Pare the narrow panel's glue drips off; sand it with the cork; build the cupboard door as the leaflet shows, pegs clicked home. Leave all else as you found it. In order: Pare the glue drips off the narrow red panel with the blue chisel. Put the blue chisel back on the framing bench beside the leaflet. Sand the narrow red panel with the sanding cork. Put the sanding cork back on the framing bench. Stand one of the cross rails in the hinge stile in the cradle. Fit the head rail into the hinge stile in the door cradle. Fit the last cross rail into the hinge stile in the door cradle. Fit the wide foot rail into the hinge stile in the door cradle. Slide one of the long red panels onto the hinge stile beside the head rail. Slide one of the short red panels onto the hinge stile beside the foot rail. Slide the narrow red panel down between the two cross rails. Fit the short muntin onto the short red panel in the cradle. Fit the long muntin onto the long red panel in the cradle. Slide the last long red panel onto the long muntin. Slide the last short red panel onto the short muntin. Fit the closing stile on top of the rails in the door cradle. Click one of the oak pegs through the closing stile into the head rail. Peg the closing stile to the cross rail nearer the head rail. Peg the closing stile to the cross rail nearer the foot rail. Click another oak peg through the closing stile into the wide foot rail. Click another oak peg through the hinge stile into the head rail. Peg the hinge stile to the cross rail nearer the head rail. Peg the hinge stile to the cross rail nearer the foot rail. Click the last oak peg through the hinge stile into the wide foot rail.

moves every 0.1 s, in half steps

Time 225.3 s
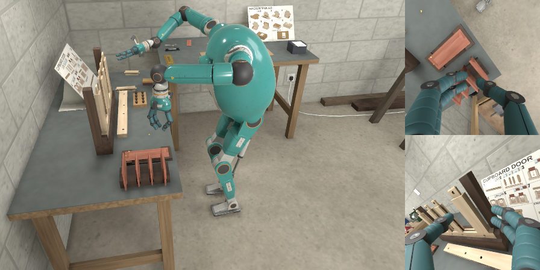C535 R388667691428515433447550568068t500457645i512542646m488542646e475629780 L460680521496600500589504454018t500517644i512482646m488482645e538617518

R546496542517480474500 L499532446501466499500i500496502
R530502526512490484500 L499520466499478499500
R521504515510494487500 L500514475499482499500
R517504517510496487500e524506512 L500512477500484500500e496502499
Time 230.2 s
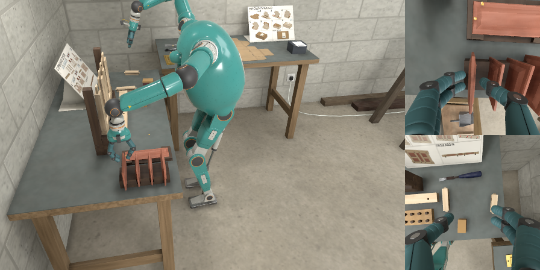C535 R386671754471596494483501598068t500457645i512542646m488542646e462602802 L419708508499600500598501519025t500521645i512480647m488480646e487630536

L500536500
L500534500
L500528500
L500516500
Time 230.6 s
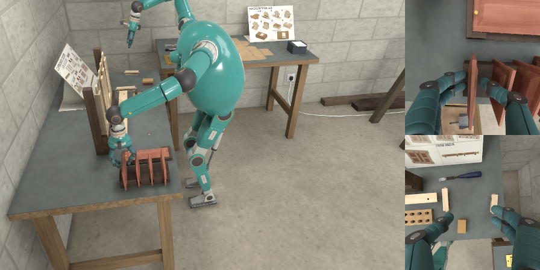C535 R386671754471596494483501598068t500457645i512542646m488542646e462602802 L419715508499600500598501519025t500521645i512480647m488480646e485633536

hold
hold
Lt500497500i500505500m500504500
Lt500496500
Lt500496500i500506499m500504500
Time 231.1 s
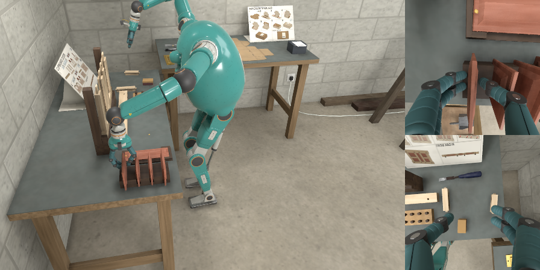C535 R386671754471596494483501599068t500457645i512542646m488542646e462602802 L419716508499600500598501519020t500519645i512483647m488482646e485633536

Lt500496500i500506499m500504500
Lt500496500i500505500m500504500
Lt500501500i500499500m500504500
Li500499500m500505500
Lt500494498i500505498m500503499
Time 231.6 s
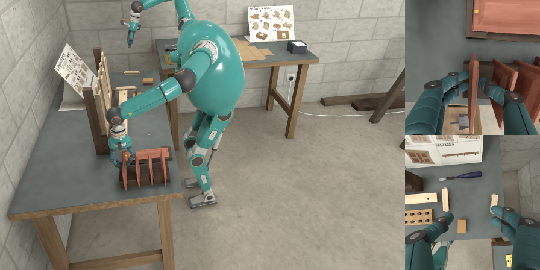C535 R386671754471596494483501599068t500457645i512542646m488542646e462602802 L419716508499600500598501519015t500518645i512485647m488486647e485633536

Lt500482493i500514495m500511495
Lt500473487i500521491m500519491
Lt500473486i500522490m500521490
hold
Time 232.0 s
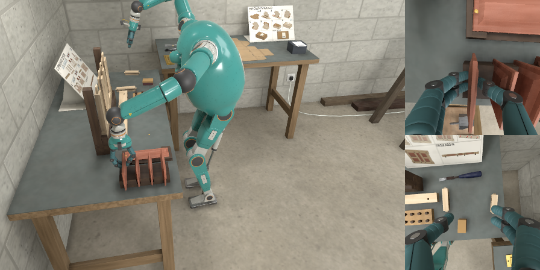C535 R386671754471596494483501598068t500457645i512542646m488542646e462602802 L419716508499600500598501519010t500514645i512487646m488487646e485633536

Lm500521490
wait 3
L500496500
L500482500
L500462500
L500444500500498497500
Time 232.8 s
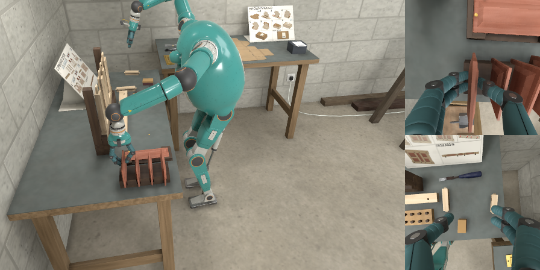C535 R386671754471596494483501598068t500457645i512542646m488542646e462602802 L419710508500600500598500519010t500514645i512488646m488487646e486632535

L500430500
L499414501
L497404506
L491408527e510466504
